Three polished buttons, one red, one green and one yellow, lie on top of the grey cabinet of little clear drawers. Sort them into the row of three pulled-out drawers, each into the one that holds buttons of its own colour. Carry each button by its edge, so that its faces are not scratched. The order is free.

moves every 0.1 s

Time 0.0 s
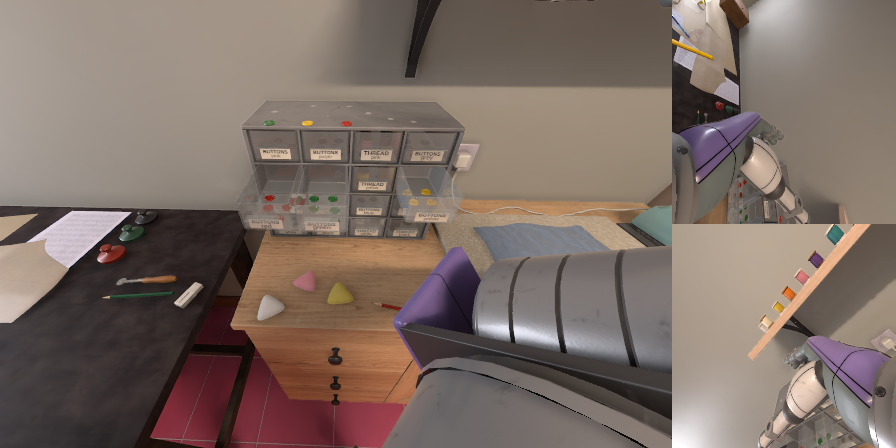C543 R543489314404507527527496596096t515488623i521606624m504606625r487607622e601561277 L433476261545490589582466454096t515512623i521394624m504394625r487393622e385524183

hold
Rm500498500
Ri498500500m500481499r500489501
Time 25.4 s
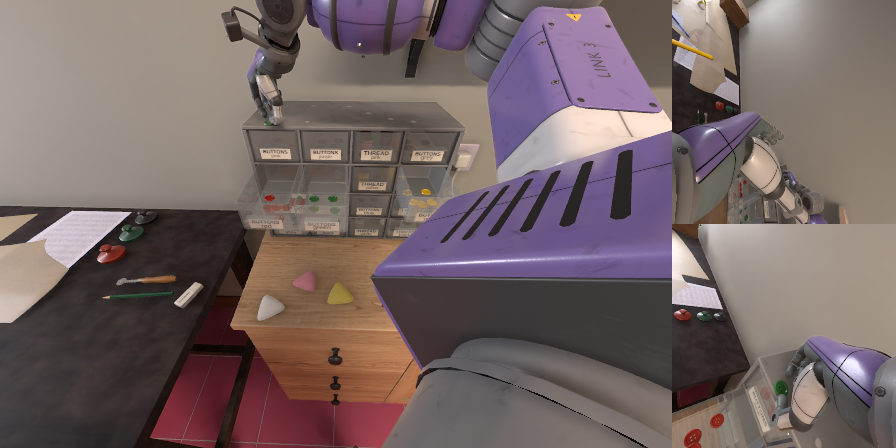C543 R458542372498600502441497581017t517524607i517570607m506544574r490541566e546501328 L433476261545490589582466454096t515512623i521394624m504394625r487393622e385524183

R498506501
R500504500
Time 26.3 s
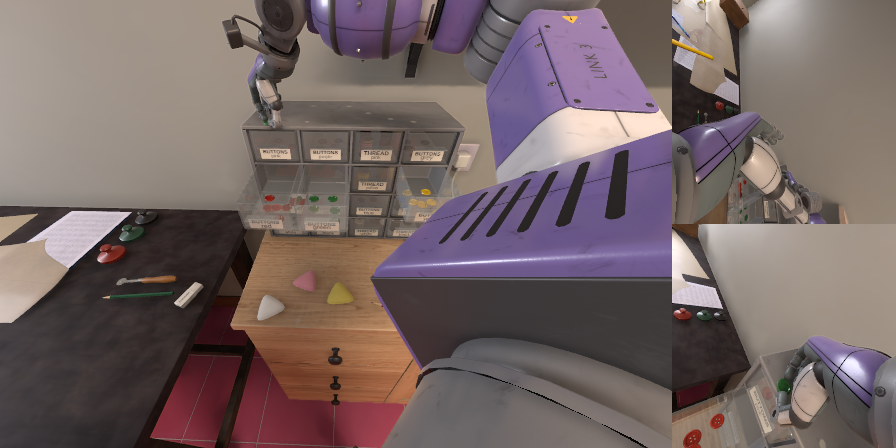C543 R458543373498600503441497581010t518529607i518565608m506544574r490541566e545502328 L433476261545490589582466454096t515512623i521394624m504394625r487393622e385524184

Rt500498500i500499500
Rt500501498i500498498m500500498r500500498
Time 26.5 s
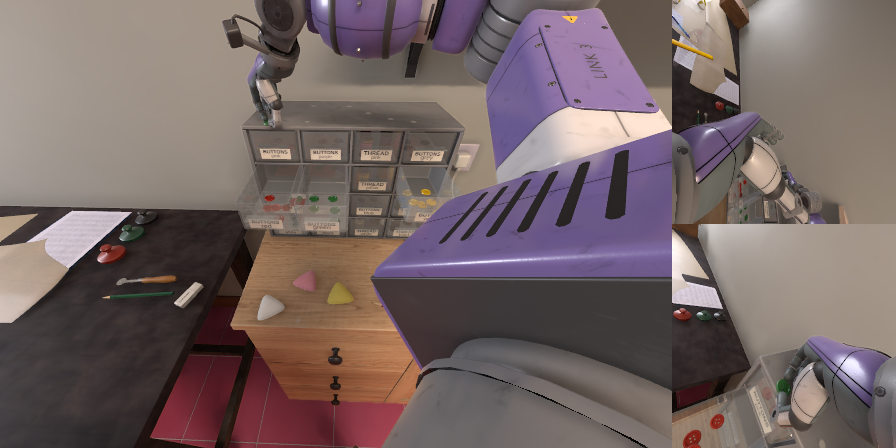C543 R458543373498600503441497581011t518527607i518564608m506544574r490541566e545502328 L433476261545490589582466454096t515512623i521394624m504394625r487393622e385524184

Rm500500497r500500497
R500500500t500504499i500496499m500500497
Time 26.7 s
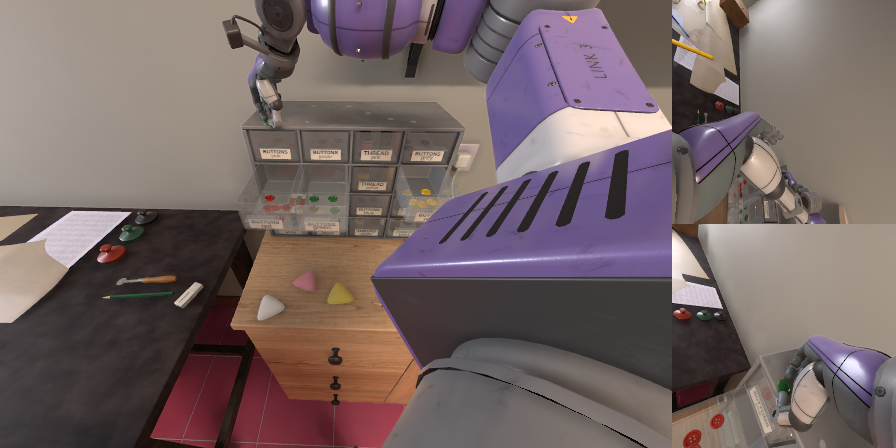C543 R458543373498600503441497581010t518528606i518564607m506544572r490541564e545502328 L433476261545490589582466454096t515512623i521394624m504394625r487393622e385524183

R500496500m500500497r500500497
R500493500m500500497r500500497
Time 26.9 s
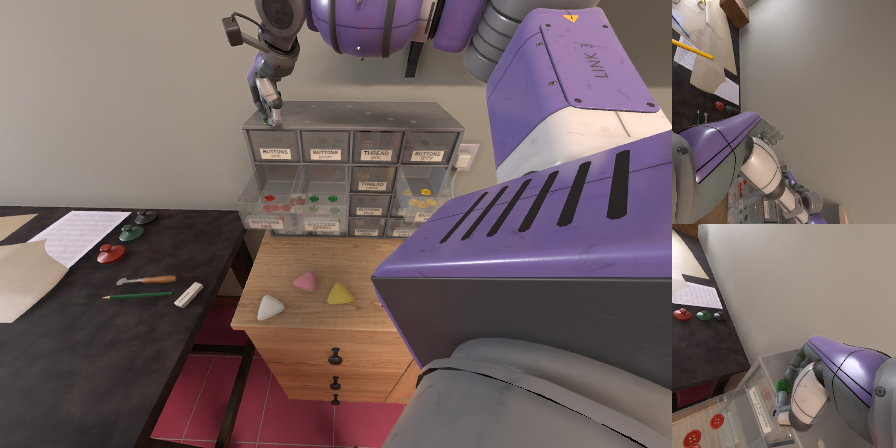C543 R458542373498600503441497581010t518529607i518563608m506544571r490541562e545502328 L433476261545490589582466454096t515512623i521394624m504394625r487393622e385524183

R500491500m500500497
R500491500m500500497r500501497
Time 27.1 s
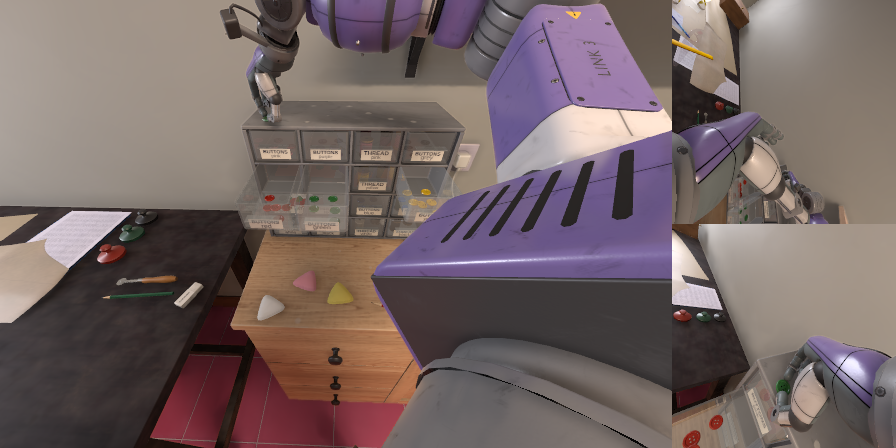C543 R458540373498600503441497581010t518529607i518563608m506544569r490541560e545501328 L433476261545490589582466454096t515512623i521394624m504394625r487393622e385524183

R500494500
Ri501496498m500500497
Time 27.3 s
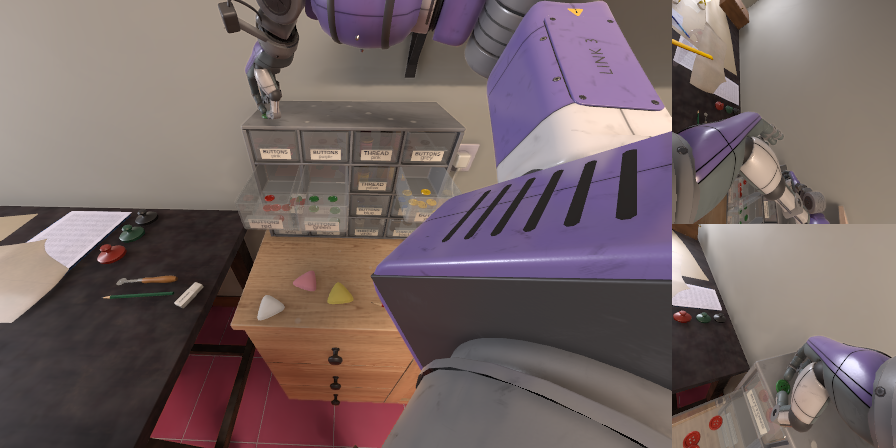C543 R458539373498600503441497581009t518529607i518563608m506544567r490542559e545500328 L433476261545490589582466454096t515512623i521394624m504394625r487393622e385524184

hold
hold
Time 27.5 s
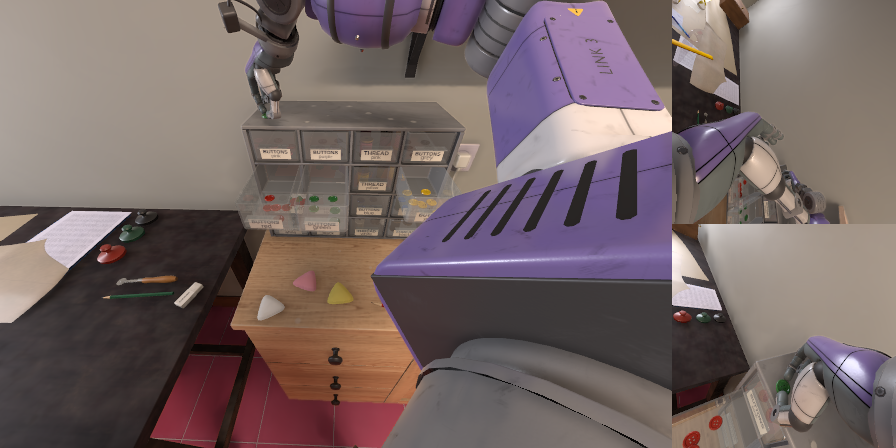C543 R458539373498600503441497581009t518529607i518563608m506544565r490542559e545500328 L433476261545490589582466454096t515512623i521394624m504394625r487393622e385524183

R509499492500501500500
R519498483500503500500
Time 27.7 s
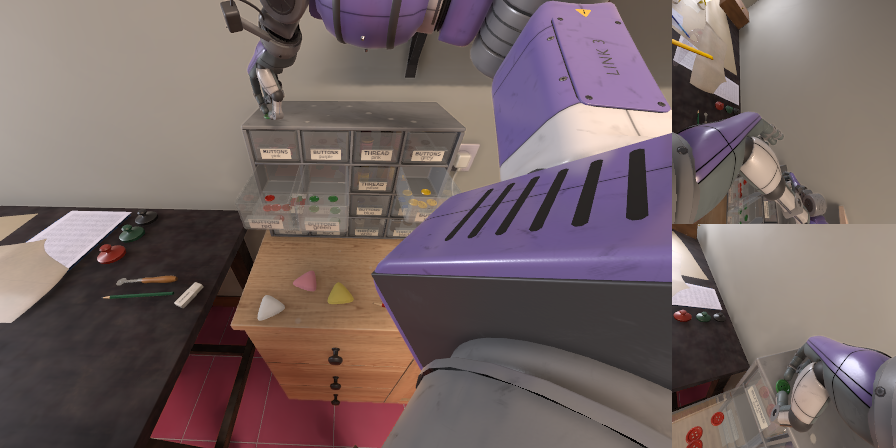C543 R461539370498600503442497582009t518529607i518563608m506544565r490542558e547500327 L433476261545490589582466454096t515512623i521394624m504394625r487393622e385524183

R529498474499505500500e529508495
R535499470499507499500e532512494
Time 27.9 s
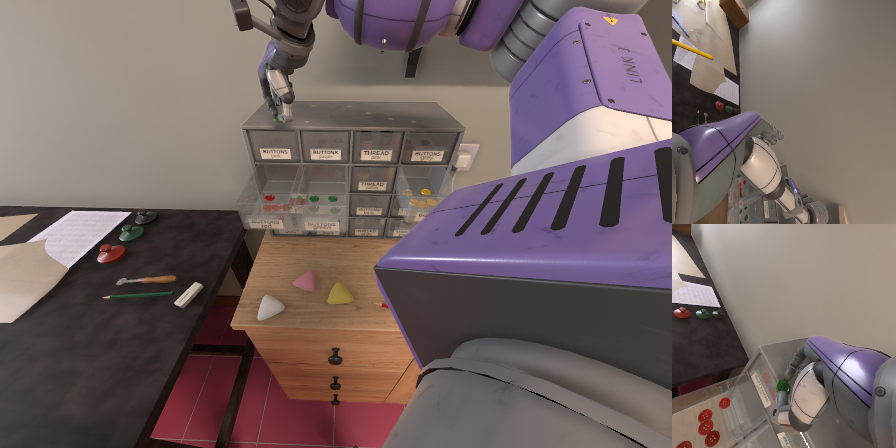C543 R466539366498600502445497583009t518529607i518563608m506544565r490542558e553502326 L433476261545490589582466454096t515512623i521394624m504394625r487393622e385524184

R537500468499507499500m500501500r500501499
R536502468498507499500
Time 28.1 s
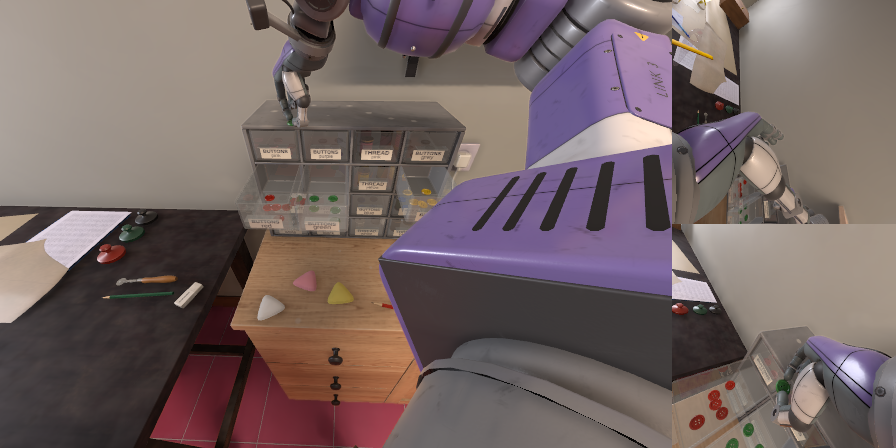C543 R474538359498600502449497586010t518529607i518563608m506544565r490542558e561505324 L434476260545490589582466454096t515512623i521394624m504394625r487393622e385524184

R535510469498507499500m500501499
R531520473498507499500
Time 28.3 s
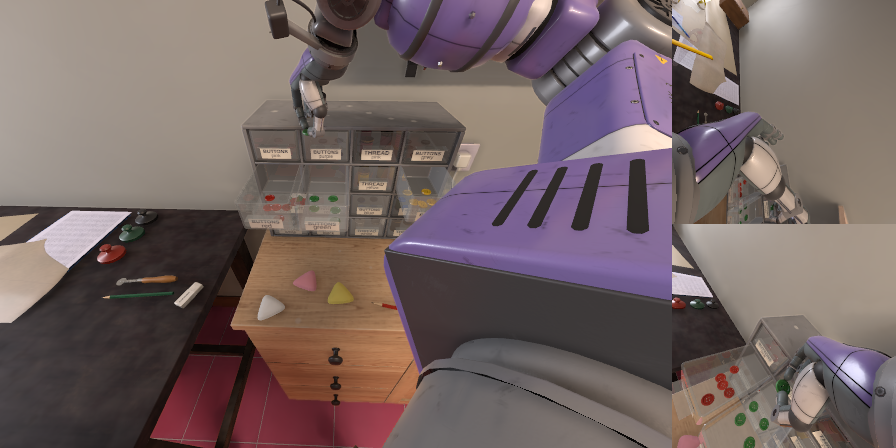C543 R483541351499600501455498589010t518529607i518563608m506545565r490543558e568509323 L434476260545490589582466454096t515512623i521394624m504394625r487393622e385524184

R519531483498506499500
R508540493499504498500
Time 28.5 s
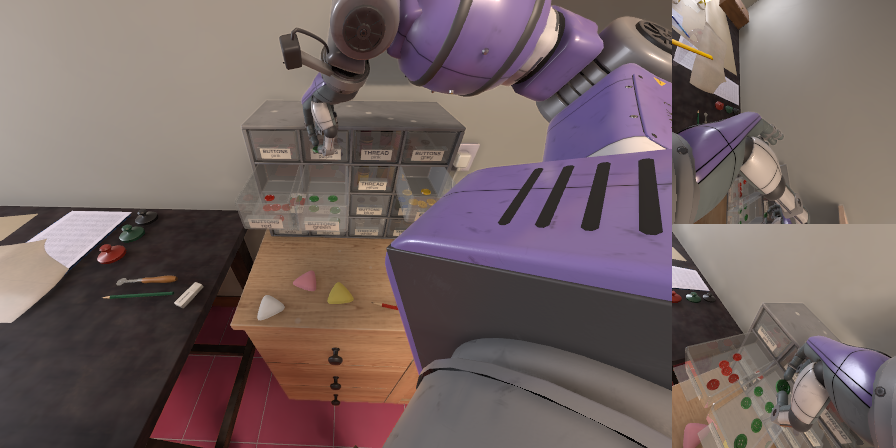C543 R487549348499600501459499591010t518529607i518563608m506545564r490543558e572515322 L434476260545490589582466454096t515512623i521394624m504394625r487393622e385524184

R502542498499502498500
R501541498
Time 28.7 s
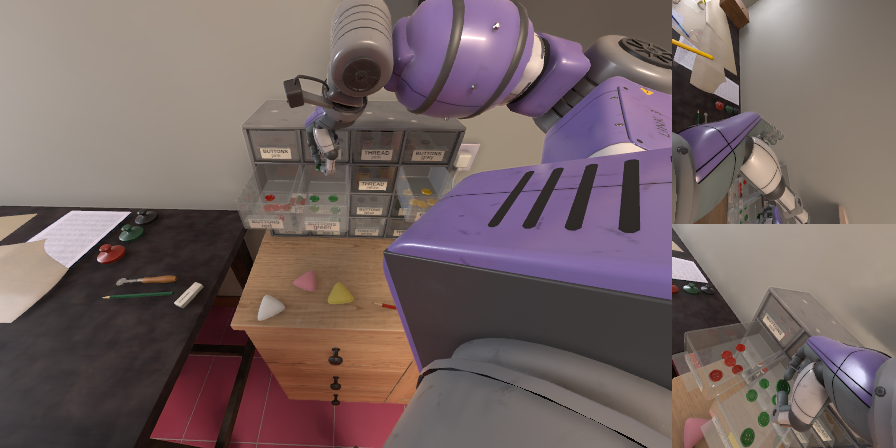C543 R487558347500600500460500592010t518529607i518563608m506545564r490543558e573518322 L434476260545490589582466454096t515512623i521394624m504394625r487393622e385524183

R501537498
R501534499
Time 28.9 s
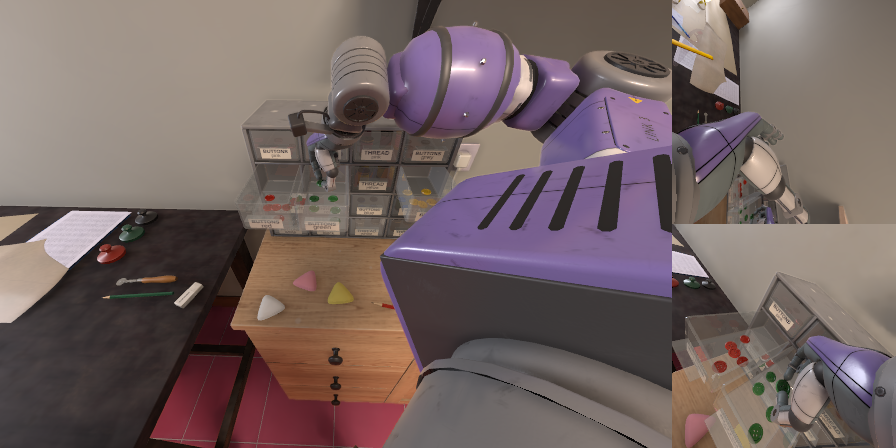C543 R487566347500600500460500592010t518529607i518563608m506545564r490543558e573521322 L434476260545490589582466454096t515512623i521394624m504394625r487393622e385524184

R501529499
R500526499
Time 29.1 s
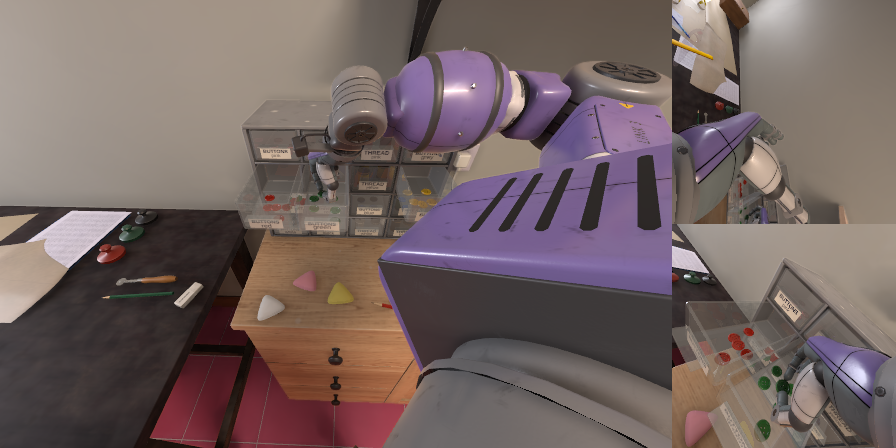C543 R488572347501600500460500592010t518529607i518563608m506545564r490543558e574523322 L434476260545490589582466454096t515512623i521394624m504394625r487393622e385524184

R500522499
R501519499
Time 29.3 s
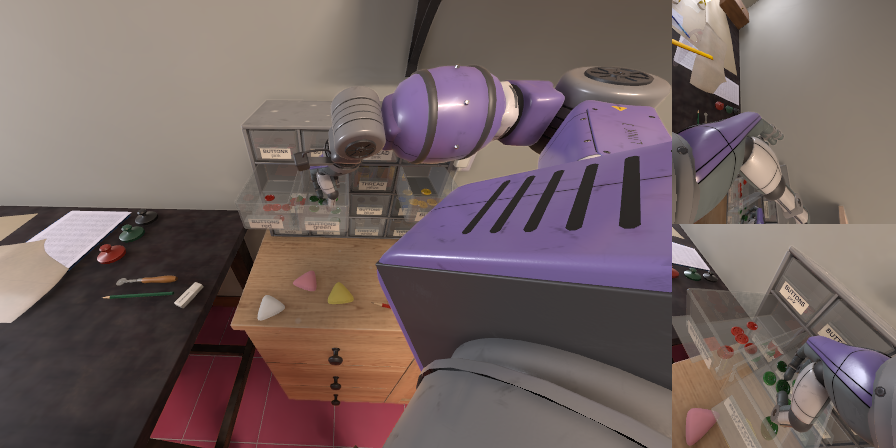C543 R488577346501600500460500592010t518529607i518563608m506545564r490543558e573524323 L434476260545490589582466454096t515512623i521394624m504394625r487393622e385524184

R501515499
R501512499
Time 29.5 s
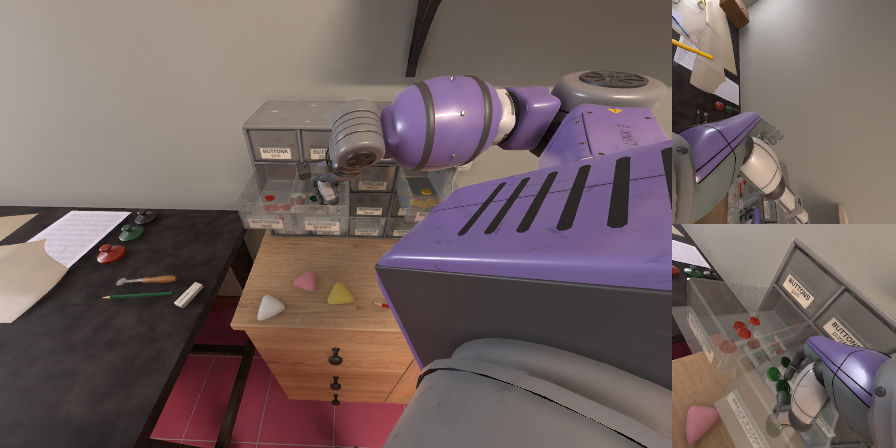C543 R488580346500600500460500592010t518529607i518563608m506545564r490543558e573525323 L434476260545490589582466454096t515512623i521394624m504394625r487393622e385524184

hold
hold
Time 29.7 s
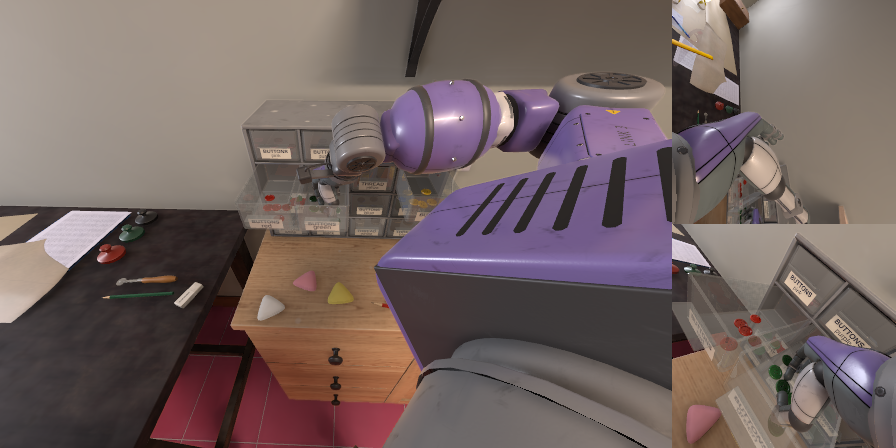C543 R488581346500600500460500592010t518529607i518563608m506545564r490543558e574525323 L434476260545490589582466454096t515512623i521394624m504394625r487393622e385524184

R500500500
hold
Ri500497499
Rt500501500i500499500
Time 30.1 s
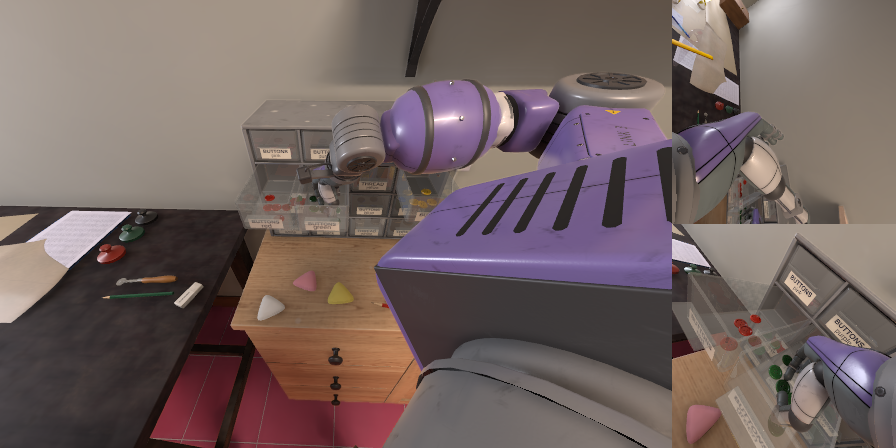C543 R488581346500600500460500592010t518529607i518564608m506545564r490543558e574525323 L434476260545490589582466454096t515512623i521394624m504394625r487393622e385524184

Rt500499500i500501500
Rt500498500
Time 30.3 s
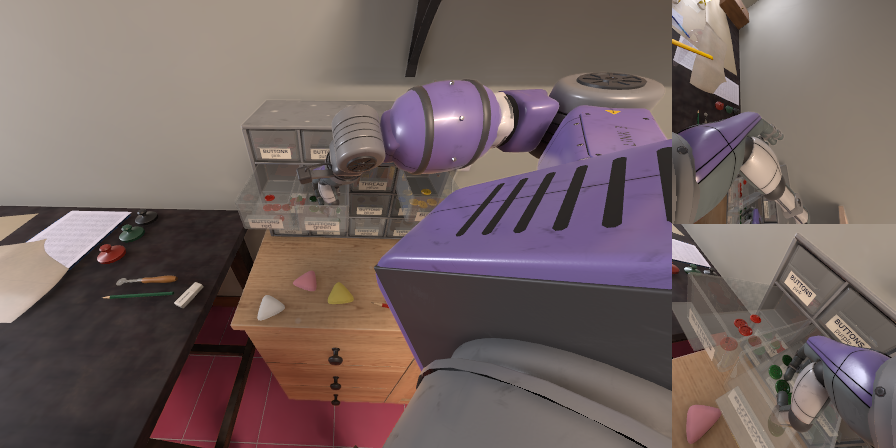C543 R488581346500600500460500592010t518529607i518564608m506545564r490543558e574525323 L434476260545490589582466454096t515512623i521394624m504394625r487393622e385524184

Ri500502500
Rm500499504r500499503
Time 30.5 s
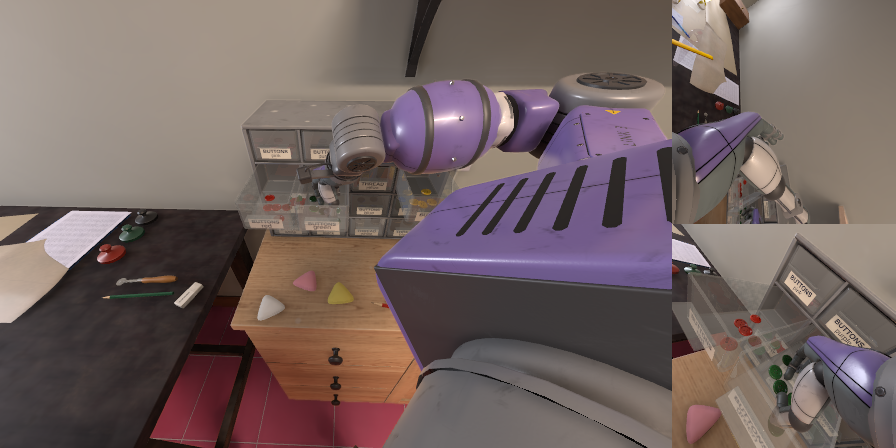C543 R488581346500600500460500592012t518527607i518565608m506545564r490543558e574525323 L434476260545490589582466454096t515512623i521394624m504394625r487393622e385524184

R500499500t500501500m500500506r500499505
R499491500m500500506r500499505
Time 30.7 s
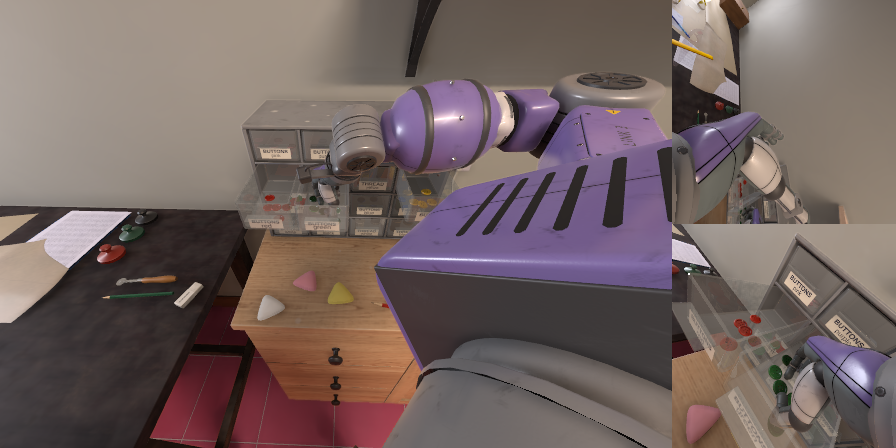C543 R488580346500600500460500592012t518527607i518565608m506544569r490542561e574525323 L434476260545490589582466454096t515512623i521394624m504394625r487393622e385524184

R499482501m500500505r500499505
R499475502m500499504r500499504
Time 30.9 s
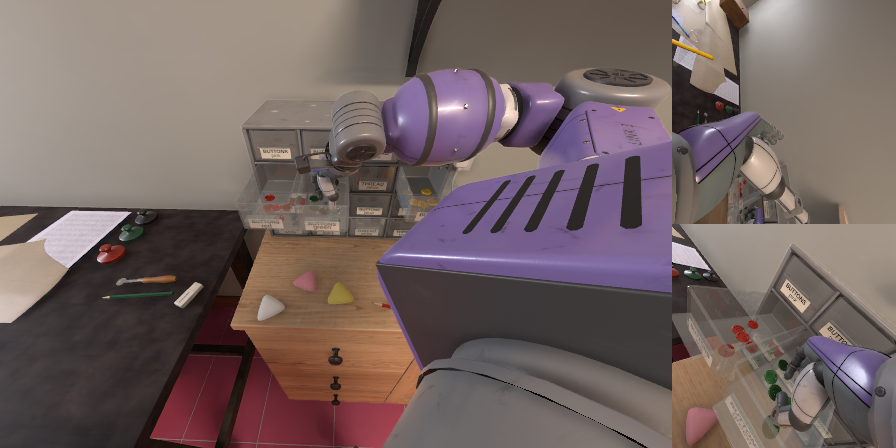C543 R488576346500600500460500592011t518528607i518565608m506544572r490541564e574524323 L434476260545490589582466454096t515512623i521394624m504394625r487393622e385524184

R499471502m500499503e500495501
R499465501e499494500
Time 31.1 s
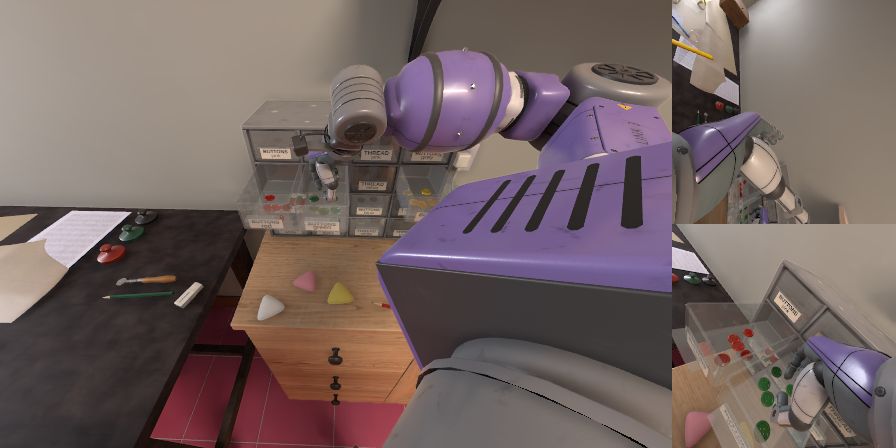C543 R487571347500600500460500592011t518528607i518566608m506544573r490541566e573523323 L434476260545490589582466454096t515512623i521394624m504394625r487393622e385524184

R499461501t499497499i499503499m500500501
R499456502t499495499i499505499
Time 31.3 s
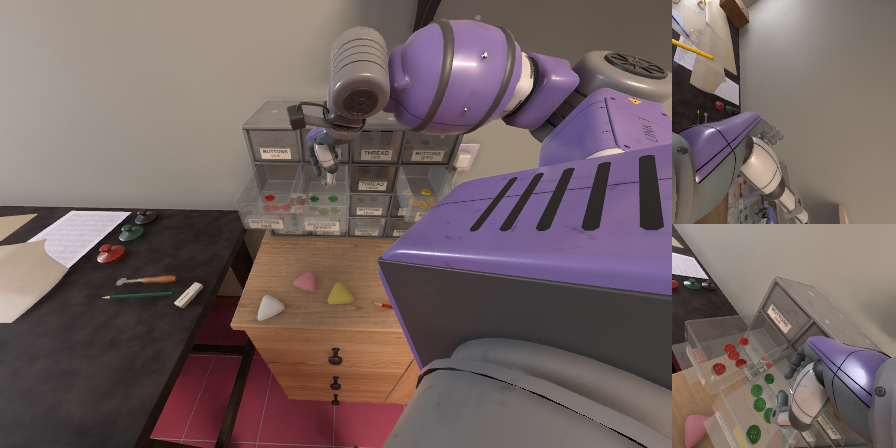C543 R487560347500600500460500592013t517527606i517567608m506543574r490541566e573521322 L433476260545490589582466454096t515512623i521394624m504394625r487393622e385524183

R499452501t499495500
R499454496
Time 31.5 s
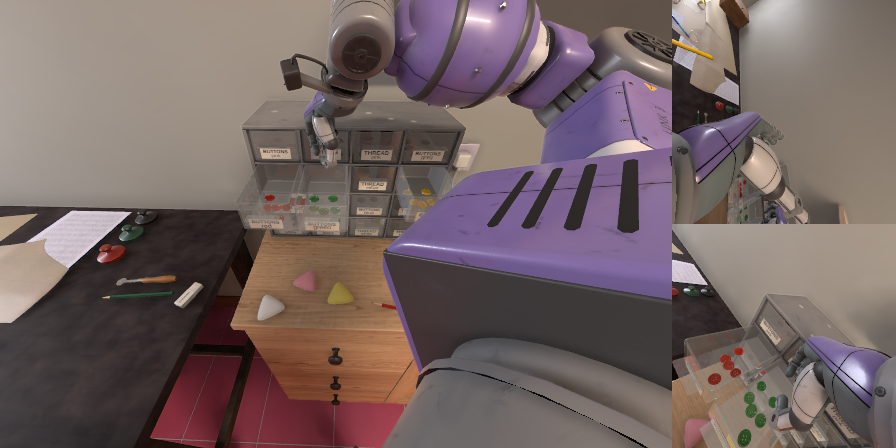C543 R487549347500600500460500592018t517524606i517570607m506544574r490541566e572516322 L434476260545490589582466454096t515512623i521394624m504394625r487393622e385524183

R499461492
R499472490
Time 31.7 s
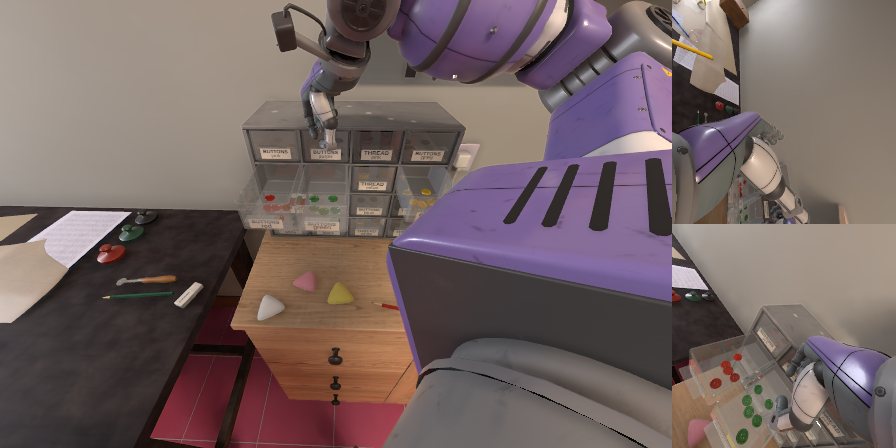C543 R487541345500600500460500592018t517523607i517570607m506544574r490541566e571512322 L433476260545490589582466454096t515512623i521394624m504394625r487393622e385524184

R499481490
R499491494
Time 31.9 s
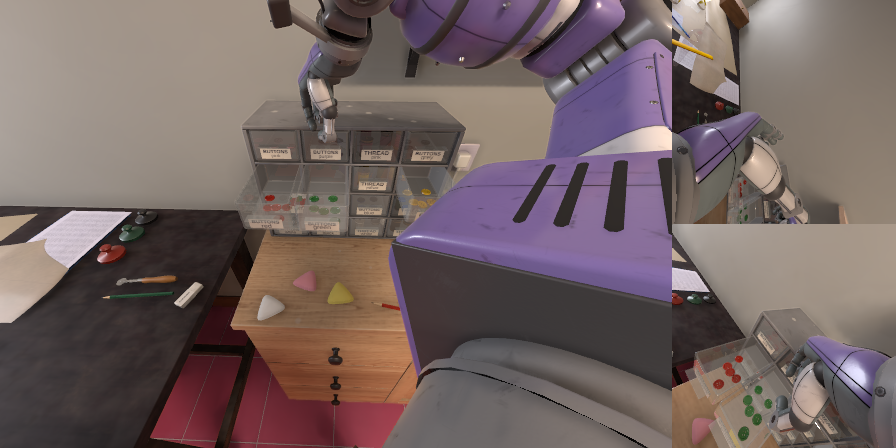C543 R487538343500600500460500592019t517523607i517570607m506544574r490541566e570509321 L433476260545490589582466454096t515512623i521394624m504394625r487393622e385524184

hold
hold
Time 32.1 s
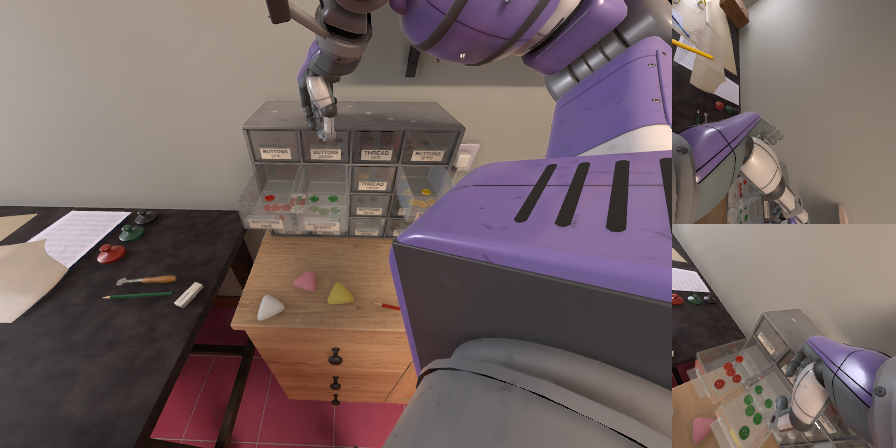C543 R487538343500600500460500592019t517523607i517570607m506544574r490541566e570509321 L433476260545490589582466454096t515512623i521394624m504394625r487393622e385524184

hold
hold
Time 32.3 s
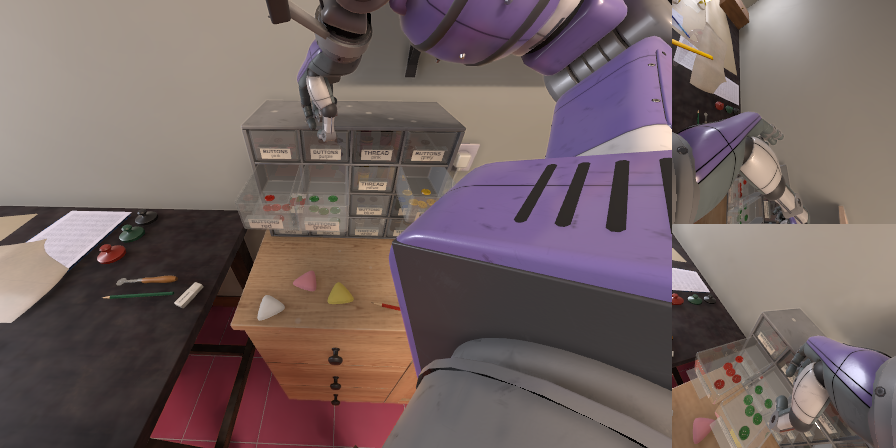C543 R486538343500600500460500592019t517523607i517570607m506544574r490541566e570509321 L433476260545490589582466454096t515512623i521394624m504394625r487393622e385524184

hold
hold
